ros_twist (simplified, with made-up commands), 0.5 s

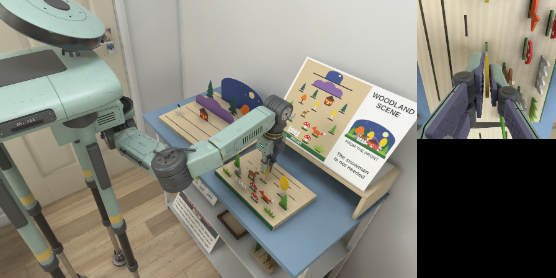R 599 -379 103, 0 0 -100, -100 0 0, 6. Base. Camera 3 -839 824, 46 62 -63, 81 -59 1

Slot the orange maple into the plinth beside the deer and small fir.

twist: {linear: {x: 0.035, y: 0.059, z: 0.115}, angular: {x: 0.00, y: 0.00, z: 0.00}}
gripper: {position: 0.024}
cmd_vel: {linear: {x: 0.000, y: 0.000}, angular: {z: 0.000}}
